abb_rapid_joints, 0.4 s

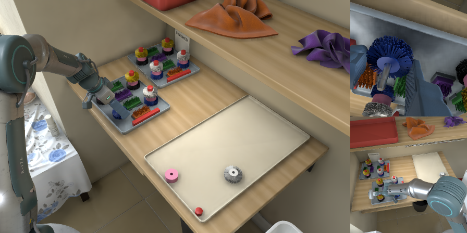R joints -47 26 107 -33 33 72, 484 384 49, 42 2 -91, -3 100 0, 53. Torso joints 25. Base. Camera 155 -412 816, 43 57 -70, 79 -61 -1
MoveAbsJ [-47.5,25.6,107.1,-33.3,33.3,71.7], vmax, fine, tool0;
g_MoveTo 53.5;
Set_torso [25.4];
Set_base [0.0,0.0,0.0];

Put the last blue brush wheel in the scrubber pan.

MoveAbsJ [-47.5,27.3,108.1,-35.6,31.2,74.5], vmax, fine, tool0;
g_MoveTo 44.4;
